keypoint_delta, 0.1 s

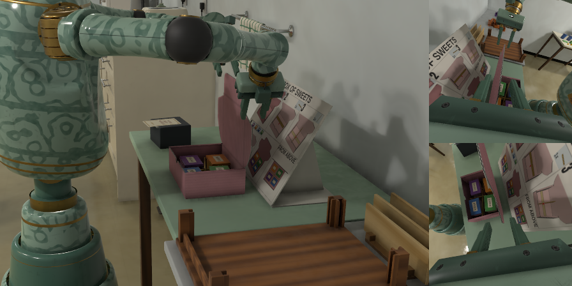R 103 389 1488, -11 86 49, 98 0 21, 40. L 43 328 1728, 19 50 -84, -97 -3 -24, 40. Base. Camera 1412, 0 30 95, 100 -1 0

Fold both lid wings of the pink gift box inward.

R500500500 L499519493502499499502499500 B500500500
